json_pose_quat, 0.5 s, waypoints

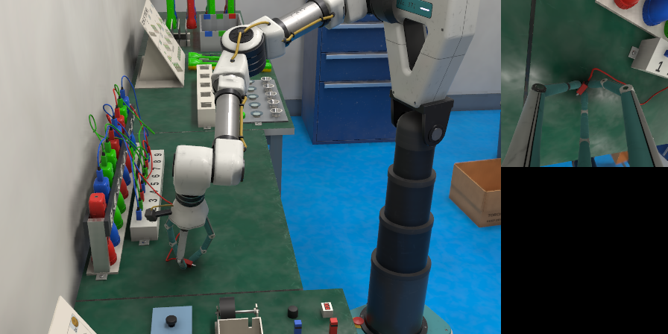R 628 -20 18, -2 -29 -96, -59 -77 25, 17, tips 0 -15 199, 13 7 200, -12 7 200. Base. Camera 1041 1111 863, -41 -79 -45, -89 46 0
{"arm": {"position": [0.628, -0.020, 0.018], "rotation": [0.144, 0.939, -0.310, 0.036], "gripper": 0.017, "thumb": [0.000, -0.015, 0.199], "index": [0.013, 0.007, 0.200], "middle": [-0.012, 0.007, 0.200]}, "base": [0.000, 0.000, 0.000]}

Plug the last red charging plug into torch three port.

{"arm": {"position": [0.628, -0.020, 0.017], "rotation": [0.144, 0.939, -0.310, 0.037], "gripper": 0.000, "thumb": [0.000, -0.010, 0.198], "index": [0.008, 0.004, 0.198], "middle": [-0.005, 0.003, 0.197]}}
